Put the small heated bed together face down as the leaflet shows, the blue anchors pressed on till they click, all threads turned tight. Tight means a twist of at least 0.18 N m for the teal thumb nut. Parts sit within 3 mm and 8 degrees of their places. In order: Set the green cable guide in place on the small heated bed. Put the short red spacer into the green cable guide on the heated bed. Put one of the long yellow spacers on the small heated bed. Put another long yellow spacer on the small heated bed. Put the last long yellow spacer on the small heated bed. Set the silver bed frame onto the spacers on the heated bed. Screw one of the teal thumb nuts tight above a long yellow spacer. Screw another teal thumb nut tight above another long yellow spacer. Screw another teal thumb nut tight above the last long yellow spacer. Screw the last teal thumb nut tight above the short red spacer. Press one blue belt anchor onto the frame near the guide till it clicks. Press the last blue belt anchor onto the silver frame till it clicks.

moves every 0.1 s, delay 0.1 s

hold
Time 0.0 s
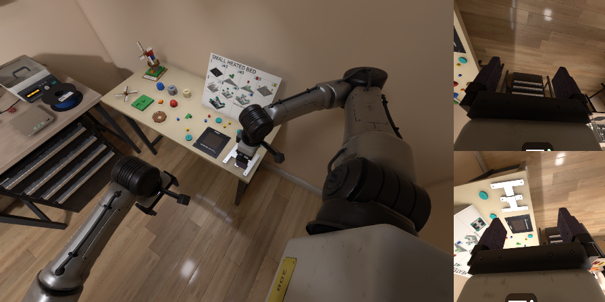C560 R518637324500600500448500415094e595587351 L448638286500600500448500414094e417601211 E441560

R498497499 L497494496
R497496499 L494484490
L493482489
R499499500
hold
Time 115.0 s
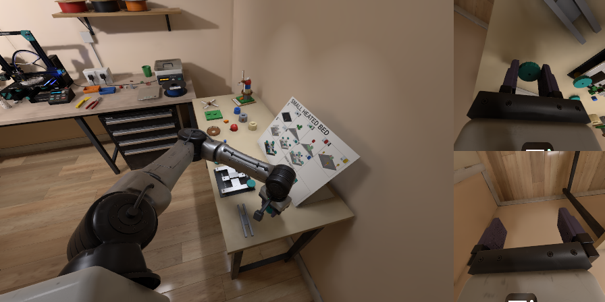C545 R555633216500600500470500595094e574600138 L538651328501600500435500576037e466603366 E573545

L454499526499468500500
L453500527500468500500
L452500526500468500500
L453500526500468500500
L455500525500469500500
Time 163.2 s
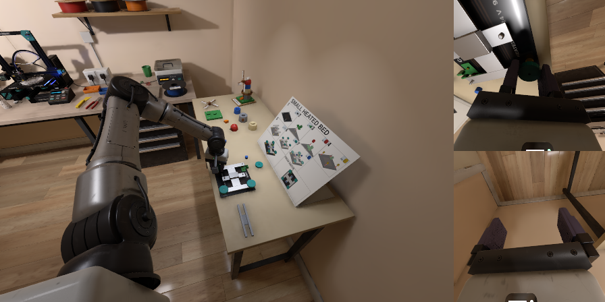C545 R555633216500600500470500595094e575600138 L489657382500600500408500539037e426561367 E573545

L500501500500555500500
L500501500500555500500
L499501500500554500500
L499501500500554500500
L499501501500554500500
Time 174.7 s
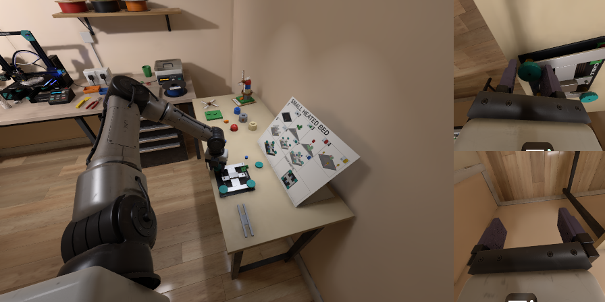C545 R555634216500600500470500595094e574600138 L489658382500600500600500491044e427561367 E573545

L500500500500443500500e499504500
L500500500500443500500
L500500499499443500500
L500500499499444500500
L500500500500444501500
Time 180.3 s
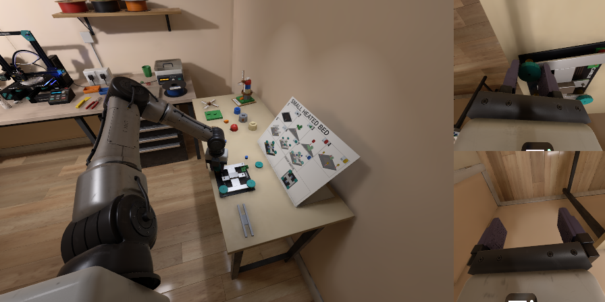C545 R555634216500600500470500595094e574600138 L489658382500600500595500469037e427561367 E573545

L500500500500557500500
L500500500500555500500
L500500500500538500500
L500500500500516500500
hold
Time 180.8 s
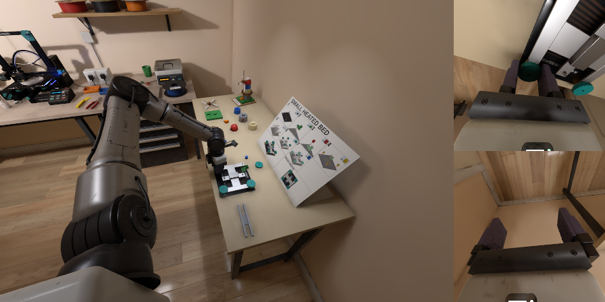C545 R555634216500600500470500595094e575600138 L489658382500600501542500409037e427561367 E573545

hold
L500500500500500500510
L500500500500500500507
hold
hold
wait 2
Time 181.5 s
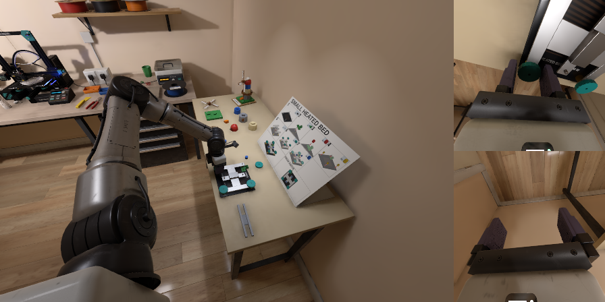C545 R555634216500600500470500595094e574600138 L489658382500600501539500408044e427561367 E573545

L500500500500492500500
L500500500500471500500
L500500500500453500500
L500500500499445500500
L500500500499444500500
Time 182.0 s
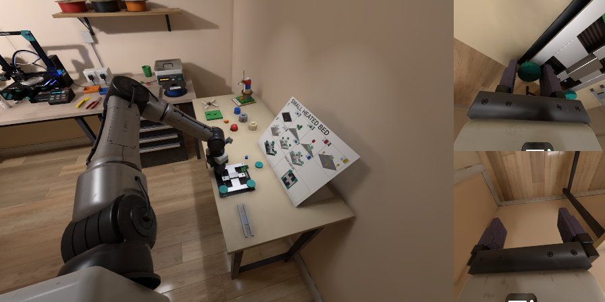C545 R555634216500600500470500595094e574600138 L489658382500600500577500436044e427561367 E573545

L500500500500444500500
L500500500500443501500
L500500500500443501500
L500500500500444500500
L500500500501444500500
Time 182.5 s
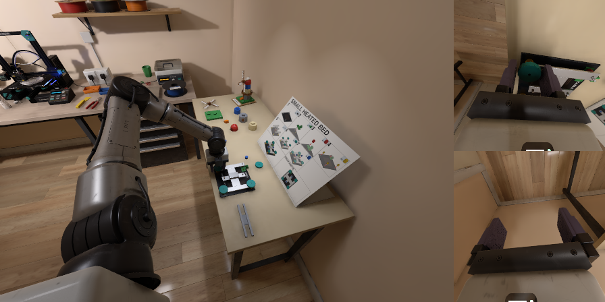C545 R555634216500600500470500595094e574600138 L489658382499600500595501532044e427561367 E573545

L500500500500444500500
L500500500500444500500
L500500500500444500500e499504500
L500500500500443500500
L500500500500443500500
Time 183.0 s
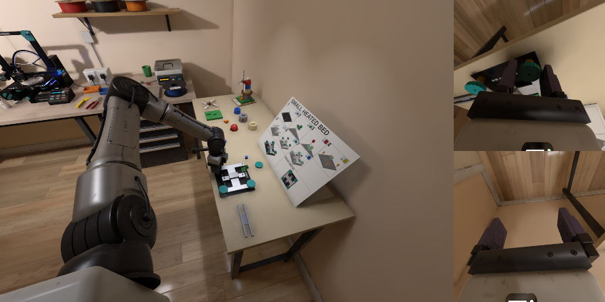C545 R555634216500600500470500595094e574600138 L489658382500600500523500597044e427561367 E573545

L500500500500444500500
L500500500500444500500
L500500500500444500500
L500500500500444500500
L500500500500444500500
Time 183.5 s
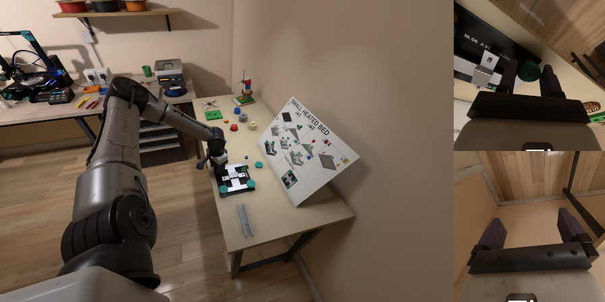C545 R555634216500600500470500595094e574600138 L489658382500600500429500571044e426561367 E573545

L500500500499443500500
L500499500499443500500
L500499500500444500500
L500500500500444500500
L501500500500444500500
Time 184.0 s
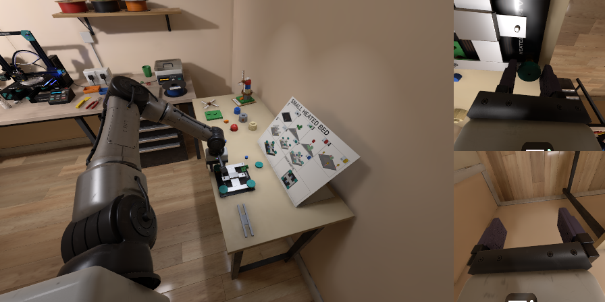C545 R555634216500600500470500595094e574600138 L489658382500600500406500467044e427561367 E573545

L500500500500444500500
L500500500500444500500
L500500500500444501500
L500500500500452500500
L500500500500473500500
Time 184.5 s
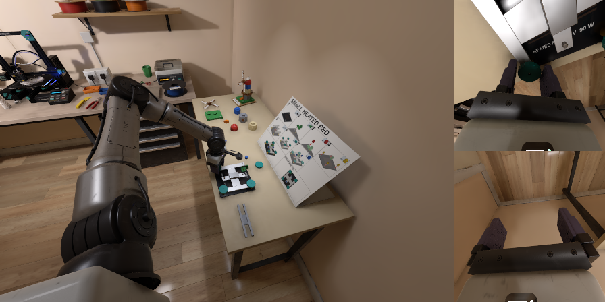C545 R555634216500600500470500595094e575600138 L489658382500600500468500405044e427561367 E573545

L499500500500491500500
hold
L500501500500500500460
L500500500500500500460
L500500500500500500460
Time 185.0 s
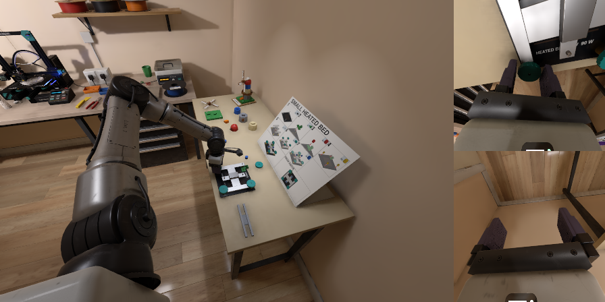C545 R555634216500600500470500595094e574600138 L489658382500600500483500402044e427561367 E573545

hold
hold
L500500500500500500490
L500500500500500500490
L500500500500500500490
L500500500500509500500
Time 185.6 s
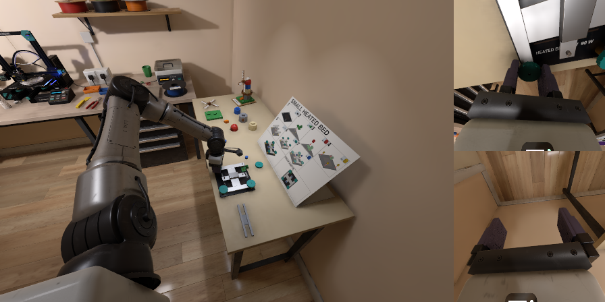C545 R555634216500600500470500595094e574600138 L489658382500600500483500402036e427561367 E573545

L500500500500530500500
L500500500500547500500
L500500500500555500500
L500500500500556500500
L500500500500557500500e498503500
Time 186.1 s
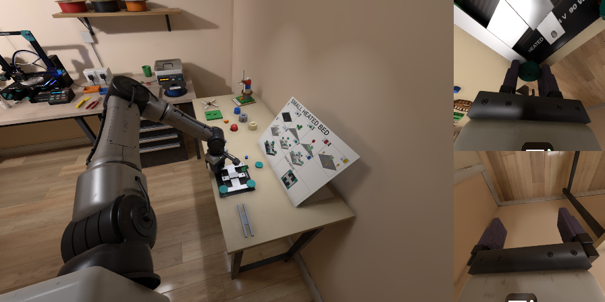C545 R555634216500600500470500595094e574600138 L489658382500600500424500434036e427561367 E573545

L500500500500556500500
L500500500500556500500
L500500500500557500500
L500500499500557500500
L500500499500556500500
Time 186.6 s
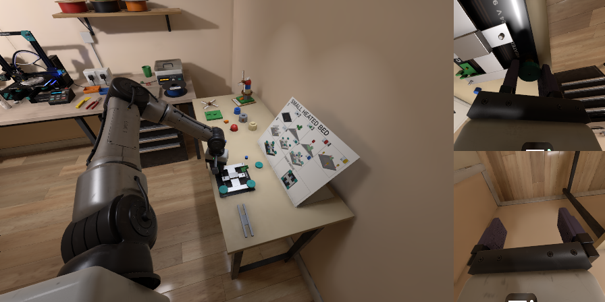C545 R555634216500600500470500595094e574600138 L489658382500600500408500540036e426562367 E573545

L500500500500556500500
L500500500500557500500
L500500500500557500500
L500500500500556500500
L500500500499556500500
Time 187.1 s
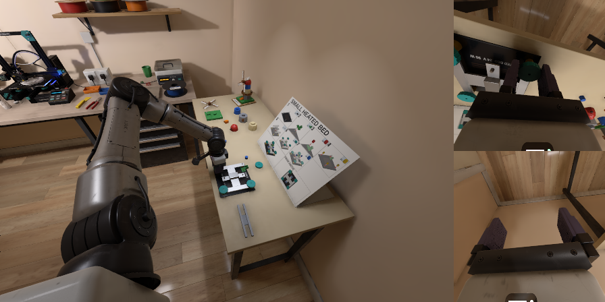C545 R555634216500600500470500595094e574600138 L489658382500600500476500597036e427561367 E573545

L500500500499557500500
L500500500499557500500
L500500500499556500500
L500500500499556500500
L500500500499557500500
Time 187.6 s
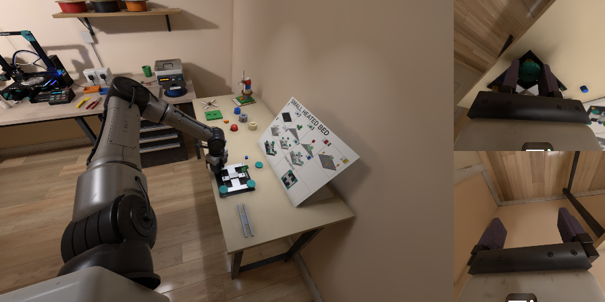C545 R555634216500600500470500595094e574600138 L489658382500600500570500571036e427561367 E573545

L500500500499557500500
L500500500500556500500
L500500500500556500500
L500500500500556500500
L500500500500557500500
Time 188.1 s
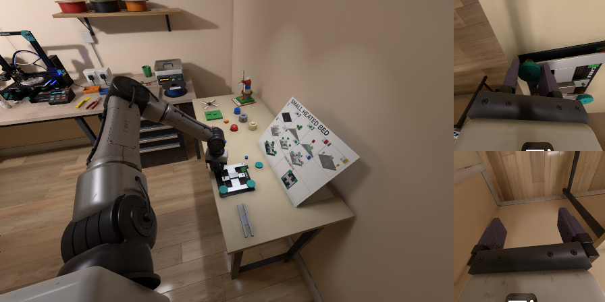C545 R555634216500600500470500595094e574600138 L489658382500600500598500478036e427561367 E573545

L500500500500557500500
L500500500500557500500e499504500
L500500500500548500500
L500500500500527500500
L500500500500509500500
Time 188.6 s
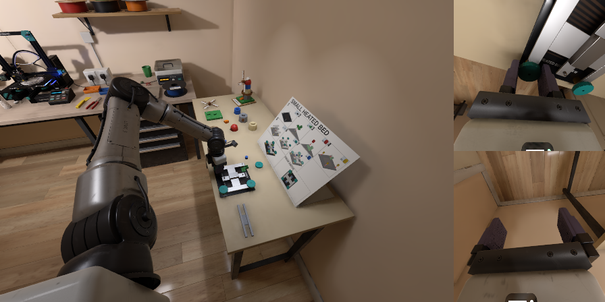C545 R555634216500600500470500595094e574600138 L489658382500600500540500408036e426562367 E573545

hold
hold
L500500500500500500510
L500500500500500500507
hold
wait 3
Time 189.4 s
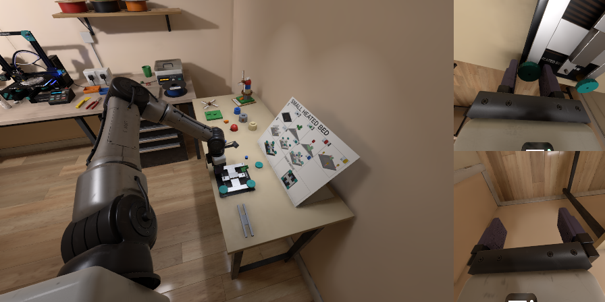C545 R555634216500600500470500595094e574600138 L489658382500600500537500407044e427561367 E573545

L500500500500491500500
L500500500500471500500
L500500500500454500500
L500500500500447500500
L500499500500445500500
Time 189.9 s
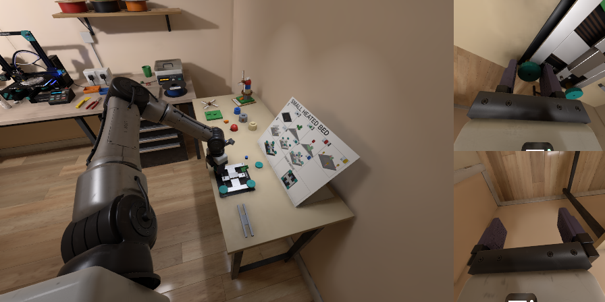C545 R555634216500600500470500595094e574600138 L489658382500600500568500427043e427561367 E573545

L500499500500445500500
L501500500500446500500
L501500500500446500500
L500500500500445500500
L500499500500445500500
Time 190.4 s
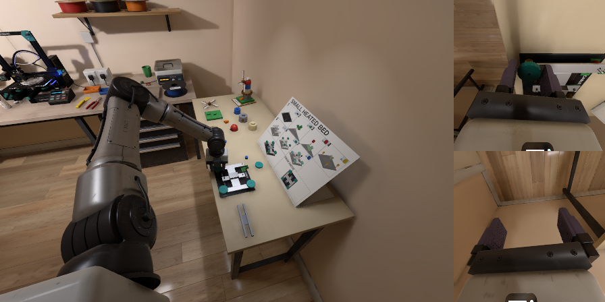C545 R555634216500600500470500595094e574600138 L489658382500600500599500516043e427561367 E573545

L500500500500445501500
L500500500500445501500
L500500500500446500500
L500499500500445500500
L500500500500445500500
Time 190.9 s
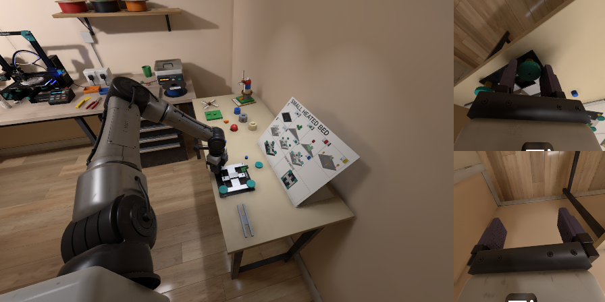C545 R555634216500600500470500595094e574600138 L489658382500600500540500592043e427561367 E573545

L500500500500446500500
L500500500500446500500
L500500500500445500500
L500500500500445500500
L500500500500445500500
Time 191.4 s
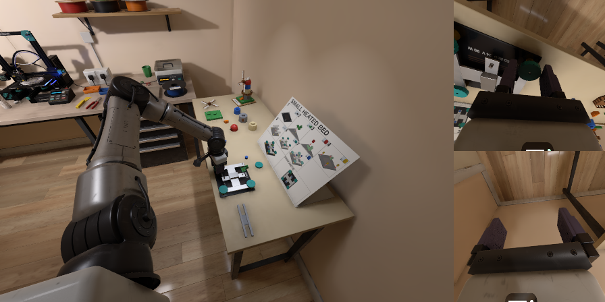C545 R555634216500600500470500595094e574600138 L489658382500600500445500584043e427561367 E573545

L500499500500445500500
L500499500500445500500e496501499
L500500500500446500500
L500500499500446500500
L500500500500445500500
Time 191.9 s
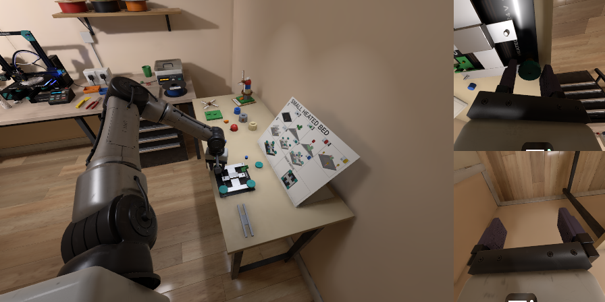C545 R555634216500600500470500595094e574600138 L489657382500600500400500500043e426561367 E573545

L500499500500445500500
L500500500500454500500
L500500500500474500500
hold
hold
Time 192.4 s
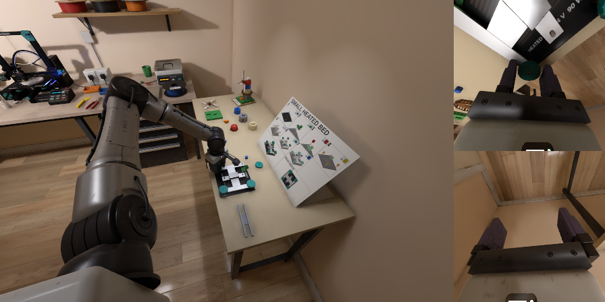C545 R555634216500600500470500595094e574600138 L489657382500600500432500427043e426561367 E573545

L500500500500500500460
L500500500500500500460
L500500500500500500460
hold
L500500500500500500490
L500500500500500500490
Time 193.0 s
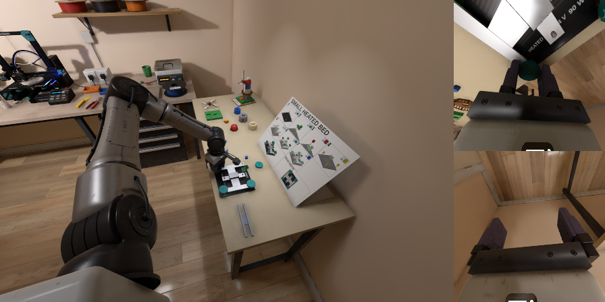C545 R555634216500600500470500595094e574600138 L489657382500600500432500426036e426561367 E573545

L500500500500509500490
L500501500500530500500
L500502500500548500500
L500502500500555500500
L500503500500556500500
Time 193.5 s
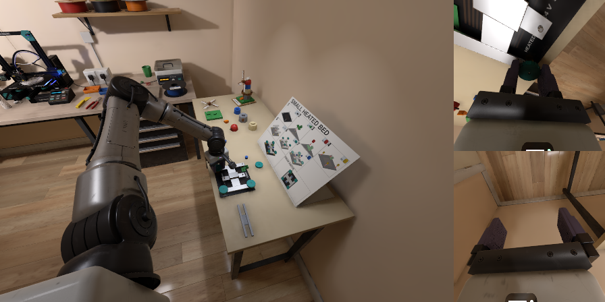C545 R555634216500600500470500595094e574600138 L489657382500600500410500456036e426561367 E573545

L500504500500557500500
L500505500500557500500
L500505499500557500500
L500506499500556500500
L500507499500556500500
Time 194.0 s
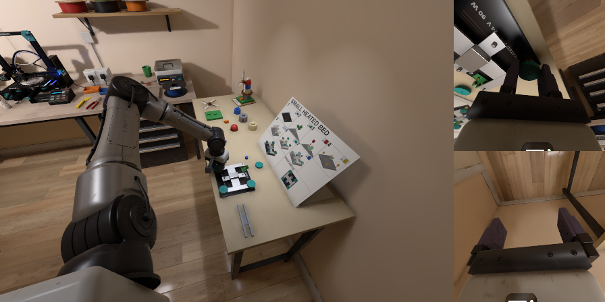C545 R555634216500600500470500595094e574600138 L489657381500600500416500554036e427561367 E573545

L500507499500549500500
L500507499500528500500
hold
hold
L500507499500521500500
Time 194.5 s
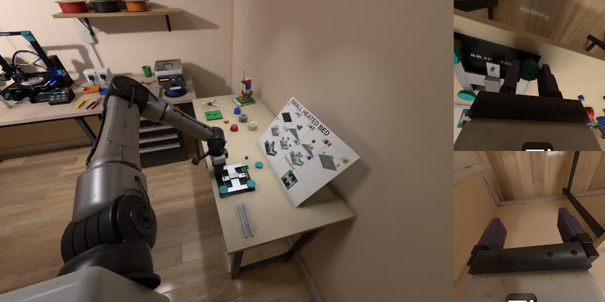C545 R555634216500600500470500595094e574600137 L489657382500600500465500594036e427561366 E573545

L500507499500543500500
L500507499500553500500
L500507499500554500500
L500507499500554500500
L500507498500553500500
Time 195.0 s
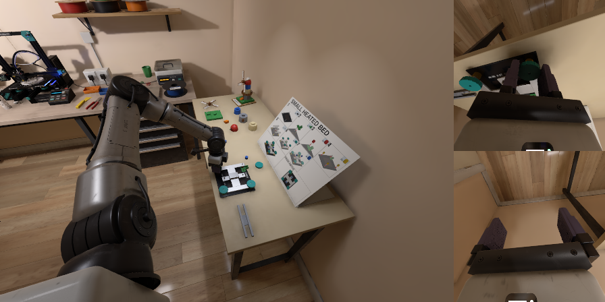C545 R555634216500600500470500595094e575600137 L489657382500600500532500595036e427560366 E573545

L500507498500554500500
L500507498500551500500
L500507498500533500500
hold
hold
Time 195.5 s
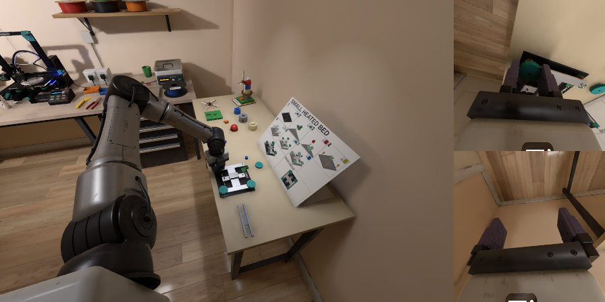C545 R555634216500600500470500595094e574600137 L489658382500600500592500538036e427560366 E573545

hold
L499507498499517500500
L499508498499531500500
L499507498500525500500
hold
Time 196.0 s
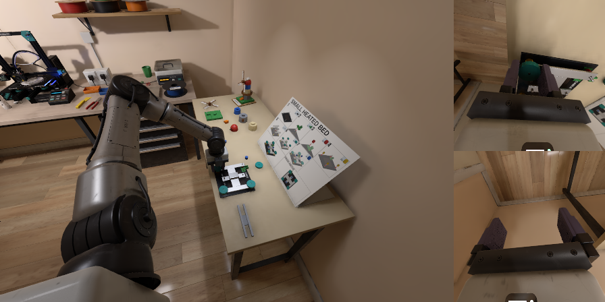C545 R555634216500600500470500595094e574600137 L489658382500600500598500518036e427560366 E573545

hold
L499507498
hold
L500504498e497506500
L500501499500500500510e499503500
L500500499e499501500
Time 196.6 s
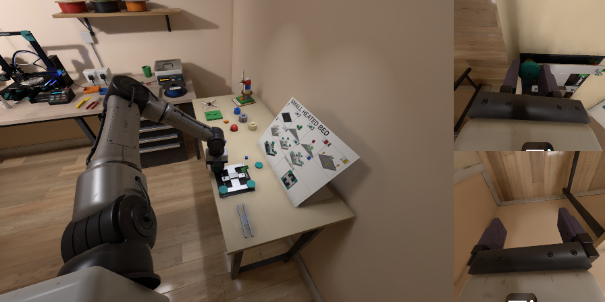C545 R555634216500600500470500595094e574600137 L489658382500600500600500510036e427561366 E573545

hold
hold
hold
hold
hold
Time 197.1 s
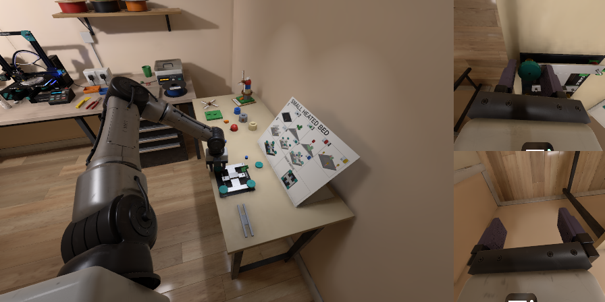C545 R555634216500600500470500595094e574600138 L489658382500600500600500510046e426561367 E573545

hold
L502490500500490500500
L506481501500480500508
L520482504500470500500
L535490507500465500500
L544497508499462500500
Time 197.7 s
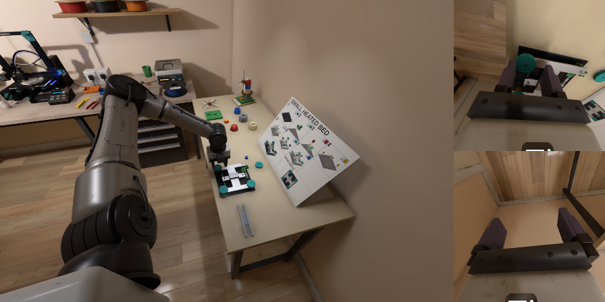C545 R554634216500600500470500595094e574600138 L492652382500600500594500535050e426561366 E573545

L546499508500461500500
L545500509500461500500
L544501509500461500500
L544501509500461500500
L545500508501462500500
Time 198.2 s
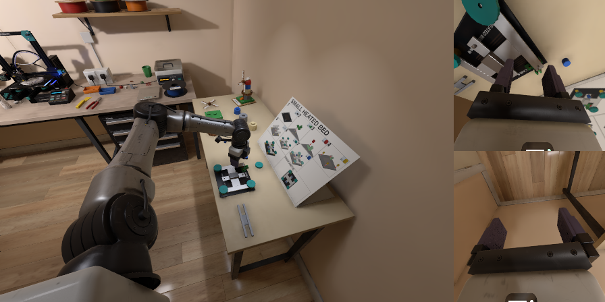C545 R555634216500600500470500595094e574600138 L518651387500600499543501590054e443588370 E573545

L545501508501462500500
L543503508500462500500
L534507506500468500500
L523511504500476500500
L510513502501487500500
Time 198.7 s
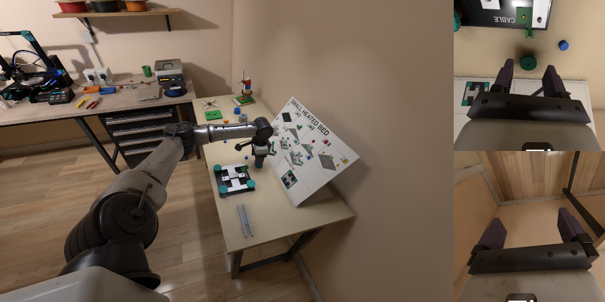C545 R555634216500600500470500595094e574600138 L538652391500600499485501599054e460601367 E573545

L503511501
L500509501
L500507501
L500504500
L500503500
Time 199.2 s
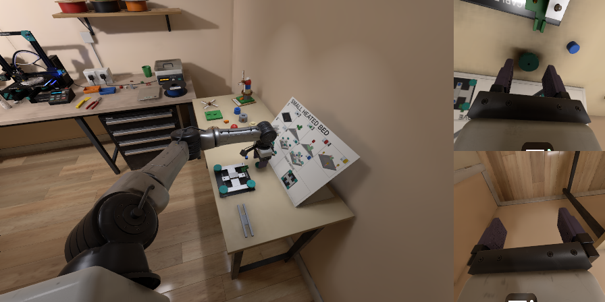C545 R555634216500600500470500595094e574600138 L540658392500600500474500596054e463604366 E573545

hold
hold
hold
L499504499
L499508499
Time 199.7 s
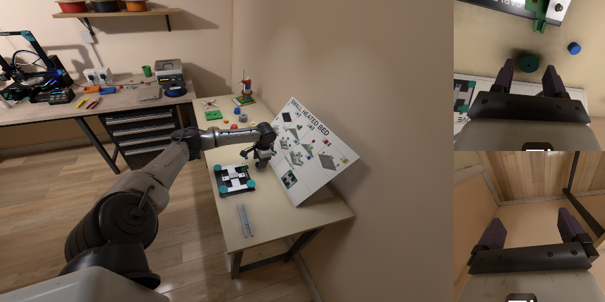C545 R555634216500600500470500595094e574600138 L540659392500600500474500596054e463605366 E573545

L500511499
L500512500
L500509500
L500505500
hold
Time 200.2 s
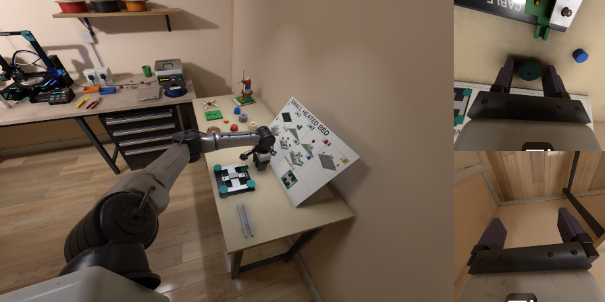C545 R555634216500600500470500595094e574600138 L540664391500600500474500596054e464606365 E573545

hold
L500500500500500500460
L500500500500500500460
L500500500500500500460
hold
L500500500500500500460
L500500500500500500462
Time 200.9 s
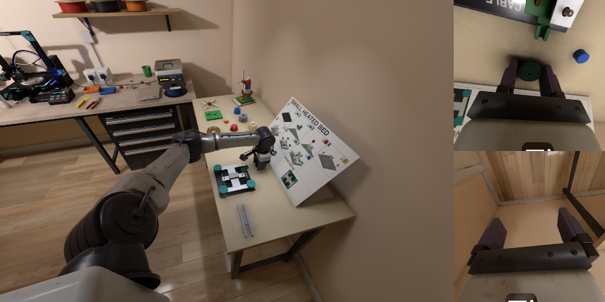C545 R555634216500600500470500595094e574600138 L540664391500600500474500596038e464607365 E573545

hold
hold
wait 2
L500494500500490500500
L500487500500479500500
L498481501500470500500e496491504
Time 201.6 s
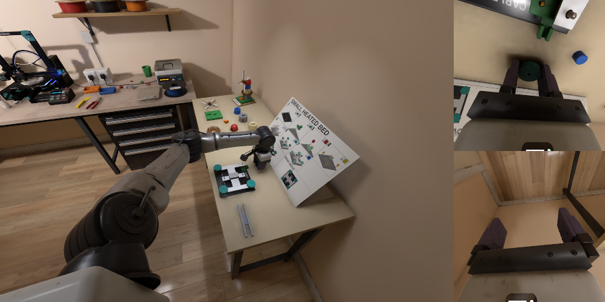C545 R555634216500600500470500595094e574600138 L540662391500600500465500594036e464607365 E573545

L496478500499464500500
L492478499499461500500
L487481499500460500500
L482486498500460500500
L478491498500460500500
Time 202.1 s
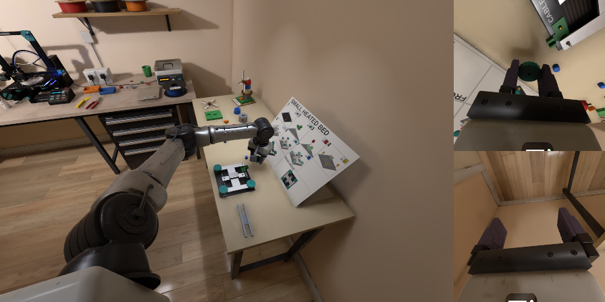C545 R555634216500600500470500595094e574600138 L536652391500600500414500552036e459602367 E573545

L476496497499460500500
L476499497499460500500
L475500497499460501500
L476501498500462500500
L481503498500468500500
